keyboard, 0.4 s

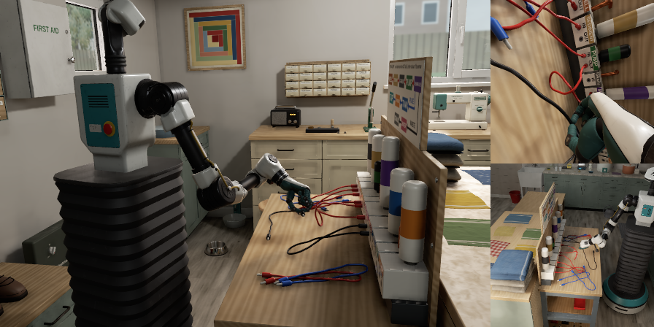R 190 515 1415, 8 82 -57, 99 -2 10, 0, tips 17 38 106, 19 54 108, 7 46 61, -10 44 54, -22 43 50. Base. Camera 593, -1 22 98, 100 4 0

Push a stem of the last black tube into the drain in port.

> d63 r11 w4 q24 j1 thumb 1 5 -5 index 1 -4 -5 middle 0 0 1 ring 0 0 2 little 1 -1 1
